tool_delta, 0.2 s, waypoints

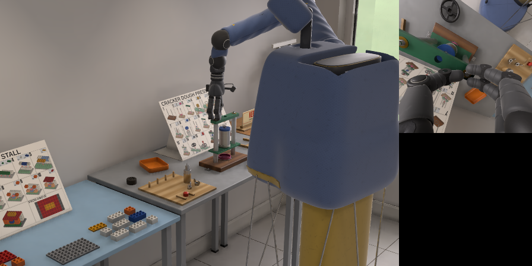R 77 843 2715, -1 100 -4, -26 -4 -96, 4, tips 0 -15 159, 15 10 160, -15 14 161. Base. Camera 1815, 0 32 95, 100 0 0

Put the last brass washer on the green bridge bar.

R500500502500500500497t500502499i500501501m500495497 B500500500
